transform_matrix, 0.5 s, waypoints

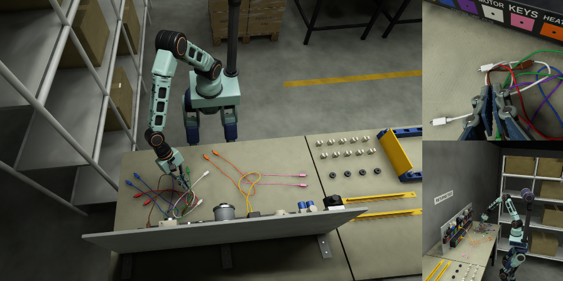R 560 -152 109, 39 32 -86, 63 -78 0, 2. Base. Camera 993 -42 1164, -53 2 -85, 9 100 -3
matrix: 0.674 0.626 0.392 0.560 0.539 -0.780 0.319 -0.152 0.505 -0.004 -0.863 0.109; gripper: 0.002
base: 0.000 0.000 0.000

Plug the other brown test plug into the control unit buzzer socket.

matrix: 0.945 0.143 0.293 0.648 0.135 -0.990 0.045 -0.092 0.296 -0.003 -0.955 0.145; gripper: 0.000
